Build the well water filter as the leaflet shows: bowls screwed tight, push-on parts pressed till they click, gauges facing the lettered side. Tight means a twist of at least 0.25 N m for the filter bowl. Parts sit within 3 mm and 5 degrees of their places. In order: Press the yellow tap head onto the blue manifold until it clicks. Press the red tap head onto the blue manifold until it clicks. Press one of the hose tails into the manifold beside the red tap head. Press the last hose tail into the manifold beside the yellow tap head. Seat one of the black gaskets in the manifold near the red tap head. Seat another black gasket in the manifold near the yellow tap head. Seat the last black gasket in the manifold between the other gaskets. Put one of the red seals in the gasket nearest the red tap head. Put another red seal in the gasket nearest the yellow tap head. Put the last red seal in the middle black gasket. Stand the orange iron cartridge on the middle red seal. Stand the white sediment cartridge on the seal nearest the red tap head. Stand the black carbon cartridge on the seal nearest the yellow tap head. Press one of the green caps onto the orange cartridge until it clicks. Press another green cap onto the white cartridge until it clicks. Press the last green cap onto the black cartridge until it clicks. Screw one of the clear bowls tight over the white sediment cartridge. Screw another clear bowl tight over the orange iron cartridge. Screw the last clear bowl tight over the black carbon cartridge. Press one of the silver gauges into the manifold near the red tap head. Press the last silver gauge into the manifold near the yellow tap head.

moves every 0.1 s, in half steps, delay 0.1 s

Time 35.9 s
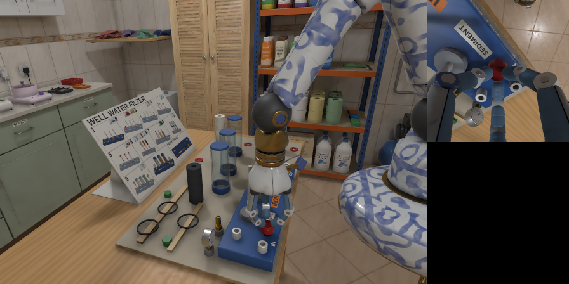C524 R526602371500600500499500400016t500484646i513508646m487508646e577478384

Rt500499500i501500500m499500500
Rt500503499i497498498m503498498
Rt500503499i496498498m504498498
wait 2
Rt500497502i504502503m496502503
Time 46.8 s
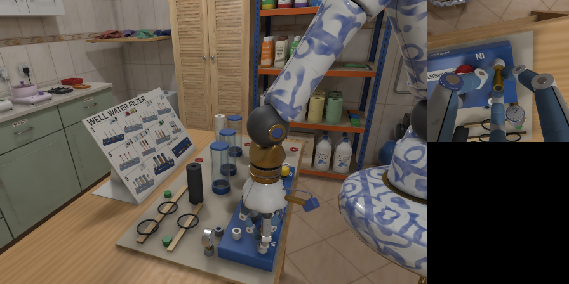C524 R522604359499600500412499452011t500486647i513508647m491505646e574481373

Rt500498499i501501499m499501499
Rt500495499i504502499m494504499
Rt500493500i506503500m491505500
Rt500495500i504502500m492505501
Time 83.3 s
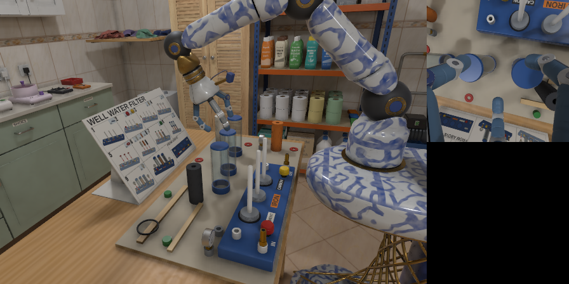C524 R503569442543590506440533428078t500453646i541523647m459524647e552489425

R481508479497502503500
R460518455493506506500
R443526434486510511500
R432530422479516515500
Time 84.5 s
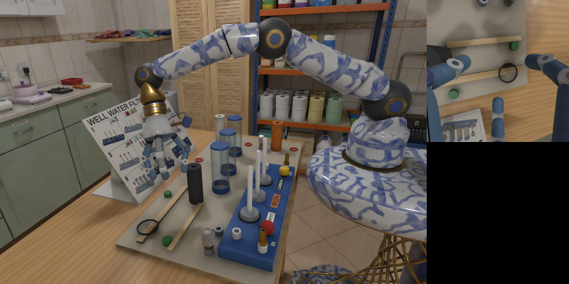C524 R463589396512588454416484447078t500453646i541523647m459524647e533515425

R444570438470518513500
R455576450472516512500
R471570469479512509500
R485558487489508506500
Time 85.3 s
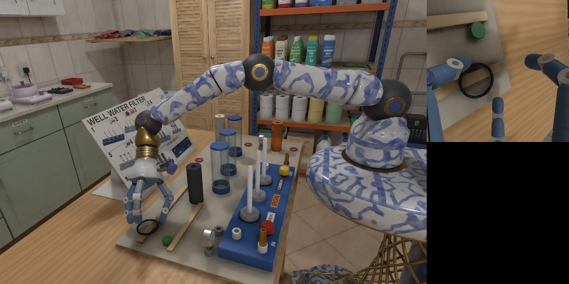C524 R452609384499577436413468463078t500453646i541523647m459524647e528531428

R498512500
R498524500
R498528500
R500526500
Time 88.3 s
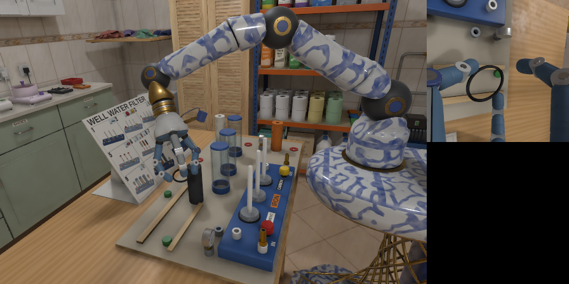C524 R483578392530583452433482428056t500464646i531517646m469518646e541502426

R595450525505466485500m500499500
R597454524503466485500
R598456526501468484500
R598460526501468484500
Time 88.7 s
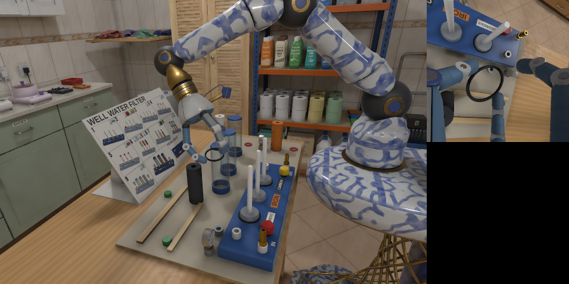C524 R504568398547580463451489414056t500464646i531517646m469518646e551491427

R600466528500468482500
R591480526499474484500
R570496520497482488500
R545520511498490492500
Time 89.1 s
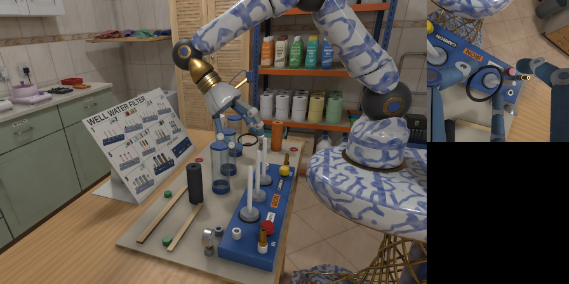C524 R525565403561574472467492406056t500464646i531517646m469518646e559484427

R522544506
R507564503502498498500m501500500
R502580502
R502588500
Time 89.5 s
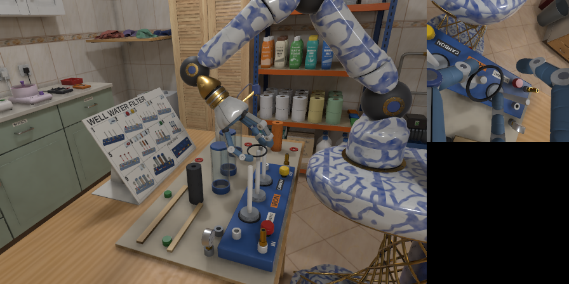C524 R526577404563573473468493406056t500464646i531517646m469519647e554488428

R502590500e463534498
R500584500e464534495
R500572500m500498500
R500550502t500501500
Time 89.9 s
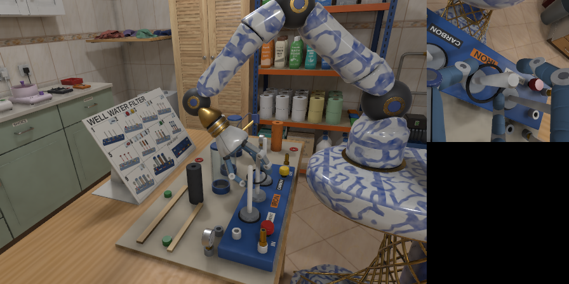C524 R526596404563573473468493406057t500463646i531517646m468520647e546496428

R500522502
R502504500
hold
hold
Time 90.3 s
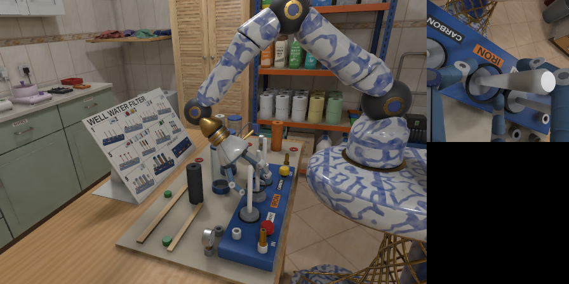C524 R527599404563573473468493406059t500462647i531517646m467521647e545497428

R500514502
R502528502
R502530502
R502522500m504496499
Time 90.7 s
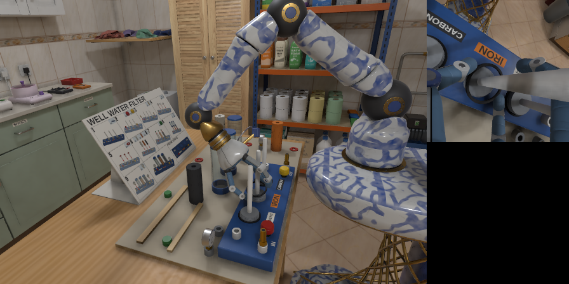C524 R527603404563573473468493406061t500461647i531517646m466522647e543499428

R500512500
R500504500m504495499
hold
hold
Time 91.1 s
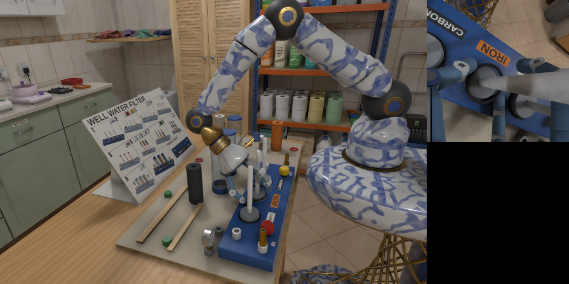C524 R527605404562573473468493406061t500461647i531517646m466522647e542500428

Rt500503499m503496499
Rt500501500m501499500
Rt500499500m499500500
Rt500499500i501501500m499501500
Rt500498500i502501500m498501500
Rt500498500i503502500m497501500
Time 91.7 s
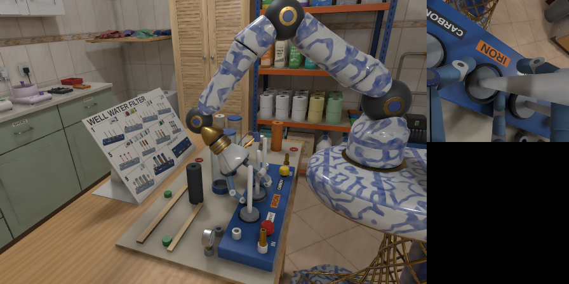C524 R527605404562574473468493406063t500459647i532518646m465523647e543500428

Rt500494500i507504500m494502500
Rt500494500i508505501m491503500
Rm490502500
Rm490502499
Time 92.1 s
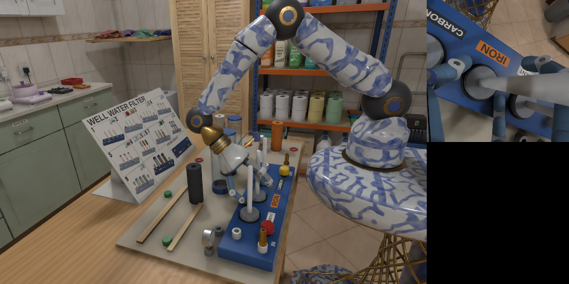C524 R527605404562574473468493406074t500453647i539522647m464524647e543500428

Rm490502499
Rm489502500
Rm489501500
hold
Rm488501501
hold
Rm488501501
R498498500m487501501
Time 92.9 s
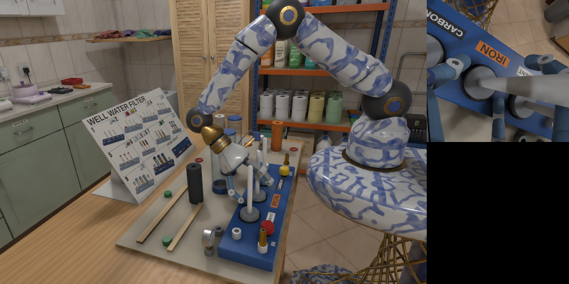C524 R527605404562574473468493406077t500453647i540523647m461524646e543500429

R498472500
R498440500t500503500i498499500m497499501
R500406500503498505500t500509500i493496500m510497500
R500388500506494509500t500512500i490494500m511497500
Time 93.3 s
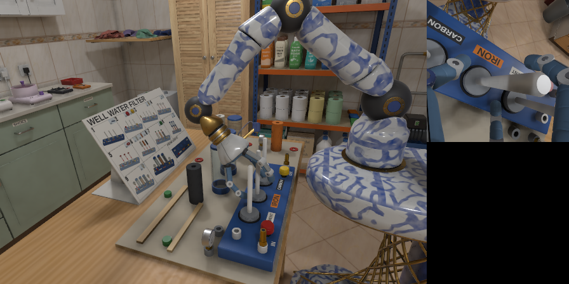C524 R527592404561575474468493405077t500456647i538522647m455523647e549492428

R498386502509492512500t500513500i489494500m511496500
R494394509511492514500t500511500i490494500m511495500
R489414523511492512500t500506500i495497500m511494500
R479438537508492510500t500501500i499499500m508496500
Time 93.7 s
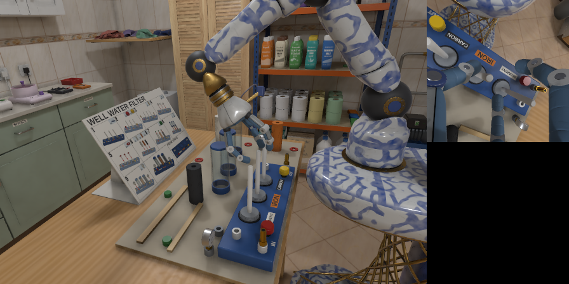C524 R525570407553583484474498403050t500470647i527516647m468518647e563481425

R465462557510492510500t500503499i497499499m501500499
R454482573511492512500t500501500i498499500m502499500
R447500589514492516500t500502499i498499499m502499499
R442510600514490517500
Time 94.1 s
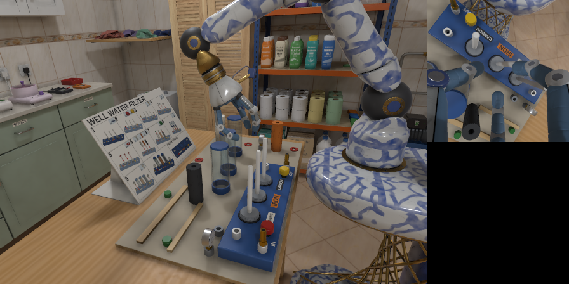C524 R516565422546589493480503402045t500471647i525515647m472516647e563481428

R440514603516488517500i500499500m503498500
R439516605516488519500t500499500i500500501
R438518603516488519500
R439516605518490519500
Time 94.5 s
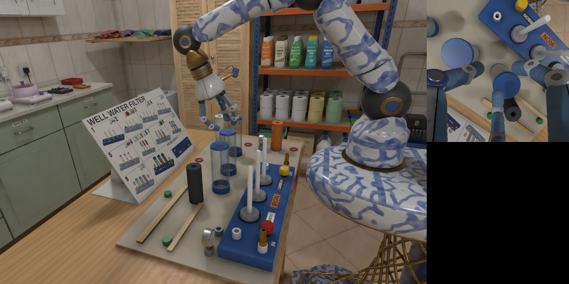C524 R502568445534594506487512402043t500471646i525514647m474515647e558485433

R439516605518488519500
R439518605518488519500
R442522600518488517500
R444526594518490517500
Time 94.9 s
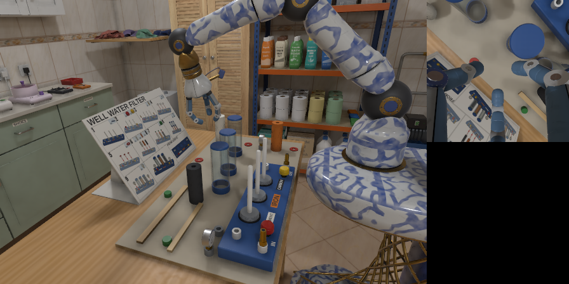C524 R489572468522595520493523403042t500471646i525514647m475514647e552492438

R454540579518490517500
R466556560515490515500
R476576540515490513500e483520496
R485592526517490513500
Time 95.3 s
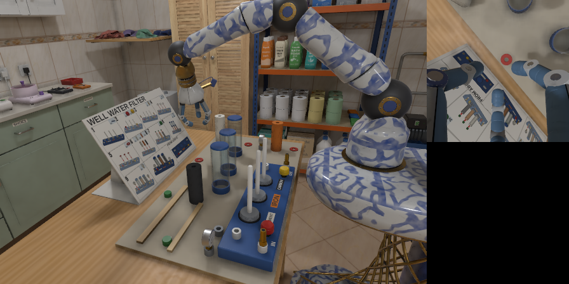C524 R481584482511594532496533406042t500471646i525514647m475514647e547498441

R494606511517492513500
R500610502515492513500
R502594498510494510500
R503570497
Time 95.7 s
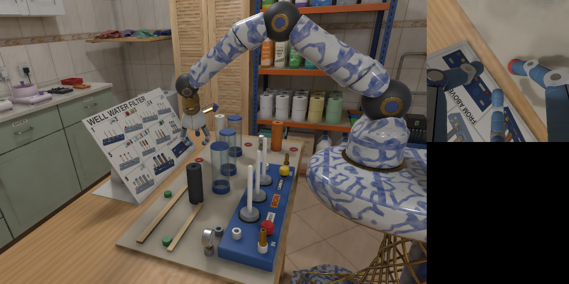C524 R479605484502591542498542409042t500471646i525514647m475514647e542503438

R503538497500498502500
hold
hold
R500500500
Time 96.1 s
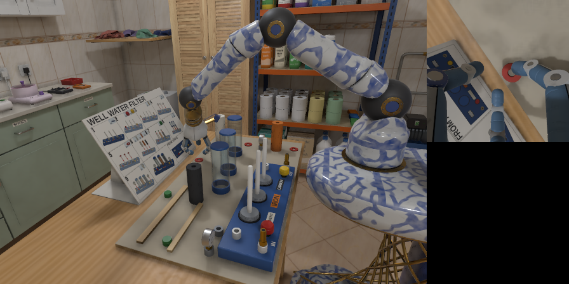C524 R480610484501591542499542409042t500471646i525514647m475514647e541505437

R500504500
R500516500
R500528502
R500534502
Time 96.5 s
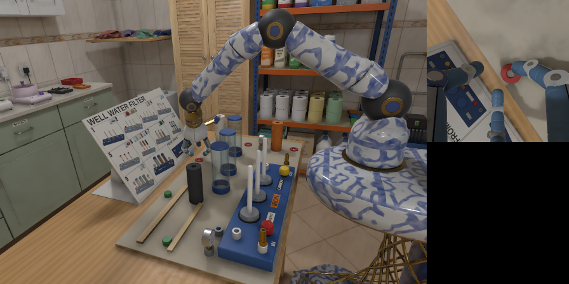C524 R480613484501591542499542409042t500471646i525514647m475514647e540507438

R502530502
R502518500
hold
Ri500501500
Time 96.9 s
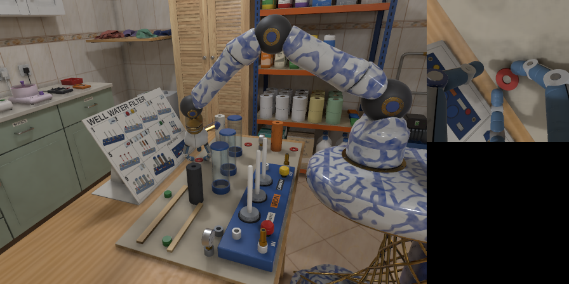C524 R480617484501591542499542409042t500471646i525513646m475513646e538509438

hold
Rt500502501i497500500m502500501
R498502500t500507500i492497500m507497500
Rt500511500i489495500m510496500
Rt500512500i490495500m511495500
Rt500503499i495498498m505499498
Rt500506498i489495495m511495496
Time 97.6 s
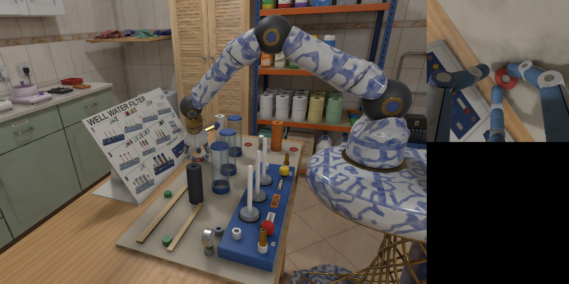C524 R479617484501591542499542409026t500482647i519510648m480510648e538509438

Rt500505497i488494494m512495495
hold
Rt500503499
Rt500501500
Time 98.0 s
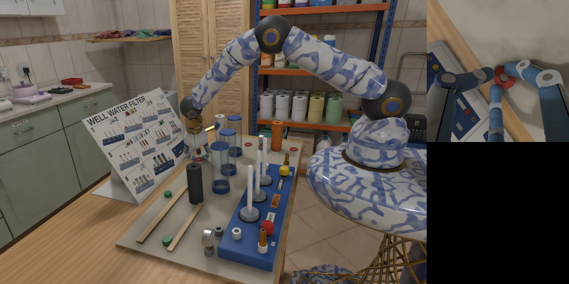C524 R479617484501591542499542409021t500487644i520506647m480507647e538509438

Ri487498496
hold
hold
hold
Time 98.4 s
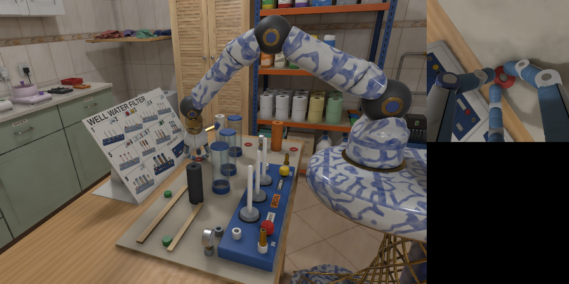C524 R479617484501591542499542409020t500488644i519506647m480507647e538509438

R500468500i488499495
R501432496t500499500i489499496m510499496
R507410484t500498501i490500497m510499497
R511402473500500500500i491500497m509499497
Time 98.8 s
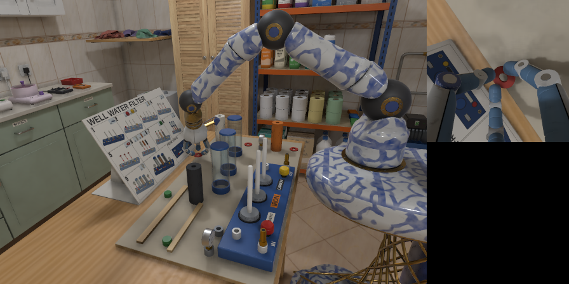C524 R480608483500591542499542409020t500487644i519505647m480507647e543502437

R516402460t500498501m509500497
R523410446i491500497
R529422433i492500497
R533430423m508499497
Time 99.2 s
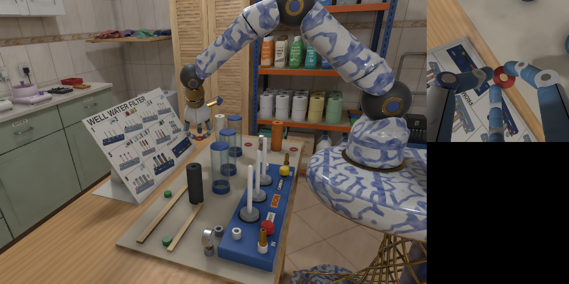C524 R484587473500591542499542409022t500485645i519506647m480508647e554489430

R535440415
R538450410i492500497
R540460408
R541464403
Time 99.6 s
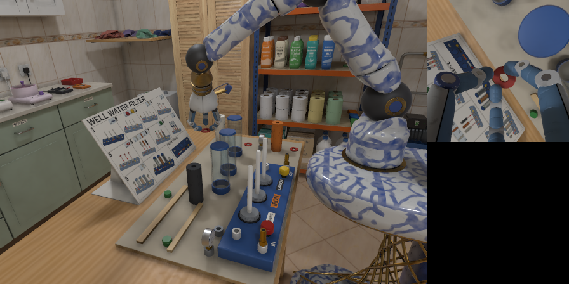C524 R492575455499591542498542409022t500485645i519506647m480508647e565480422

R542470401
R542476401
R542480401
R542482401t500499500
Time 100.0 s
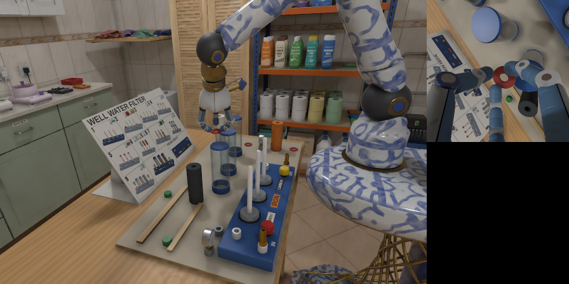C524 R501569434499591542498542409022t500485645i520506647m480508647e573475416

R542484401
R542486399
R544488399
R544494399
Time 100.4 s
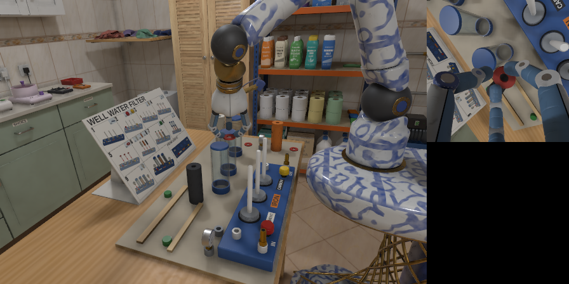C524 R510566412499591542498542409023t500484645i520506647m480508647e578473411

R541502403
R537512412
R527522437
R517528464
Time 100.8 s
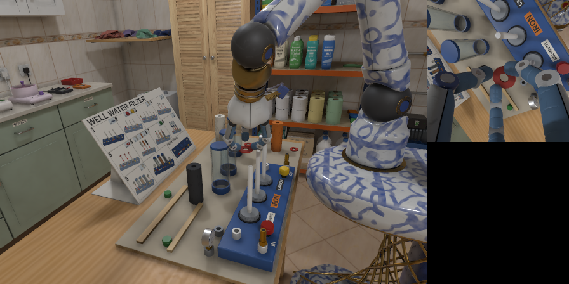C524 R519568391500591542498542409023t500484645i520506647m480508647e578474406

R507518484500500500500
hold
hold
R500500502
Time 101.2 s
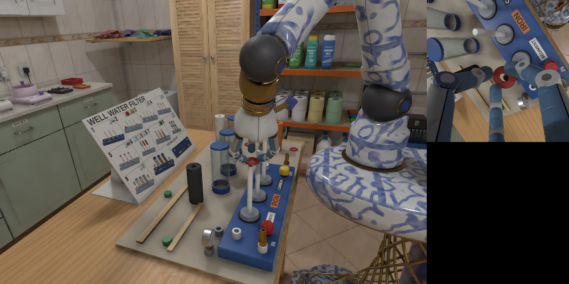C524 R520570389500590543498543410023t500484645i520506647m480508647e577475405

hold
hold
hold
R498506498498500502500
R493512497497500505500
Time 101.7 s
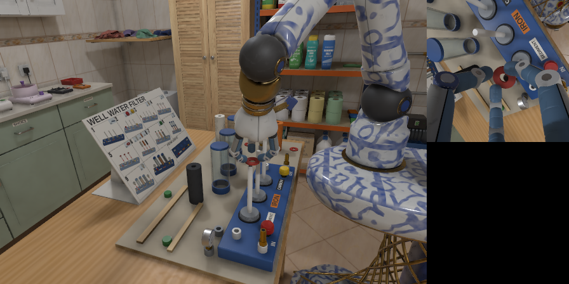C524 R520571389499591542498542409023t500484645i520506647m480508647e577475405

R495518497497500503500
R498520498
R498518500501500496500
R498514500504500489500m508500498
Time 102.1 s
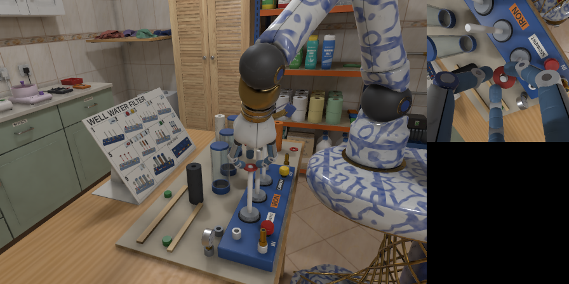C524 R519575388499591541498541409023t500484645i519507647m480508647e575476404

R496514499503500487500
R496514499503500485500
R498514498505500485500
R498514498505500485500
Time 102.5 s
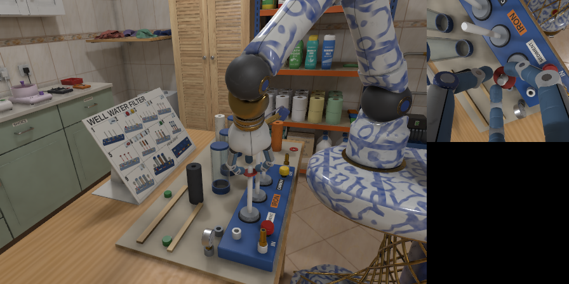C524 R518578388511589545504544411023t500484645i519507647m480509648e568480402

R496514499503500485500
R496516501505500487500
R498526498508500490500
R499540496509498494500
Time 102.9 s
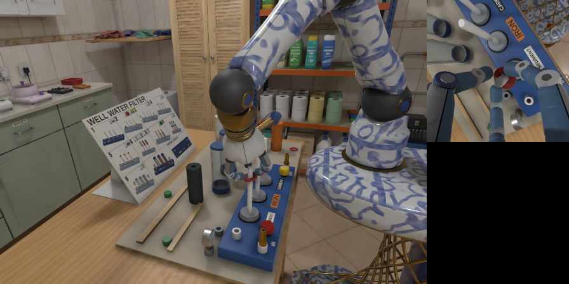C524 R518583388519585549508548413023t500484645i519507647m480509648e561485399

R500552498511498494500e473532469
R500558498511498496500
R502562498
R502562500502498500500
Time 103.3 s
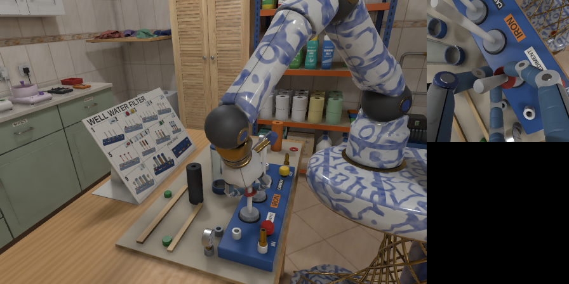C524 R518596388521582554510553416023t500484645i519506647m480508647e555493393

R502558502
R502550502i493500498
R502530502
hold
